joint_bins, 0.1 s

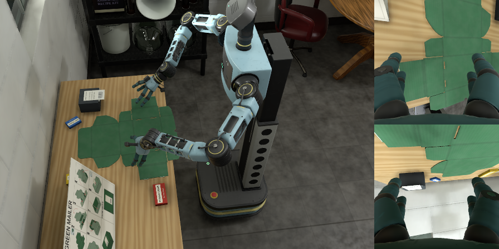R joints 56 55 -92 111 5 -48 0, 546 -170 913, 77 15 -62, -11 99 11, 112, tips 19 -66 131, 19 66 131, -19 66 131, -19 -66 131. L joints 65 56 -82 92 80 -46 127, 569 212 931, 38 -36 -85, -3 -92 38, 112, tips 19 66 131, 19 -66 131, -19 -66 131, -19 66 131. Torso joints 777. Base. Camera 469 1278 2395, -8 -63 -77, -99 12 1

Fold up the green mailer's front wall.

128 128 128 128 128 128 128 255 128 128 128 128 128 128 128 128 128 128 128 128 128 128 128 128 128 128 128 255 128 128 128 128 128 128 128 128 128 128 128 128 128 128 128 128
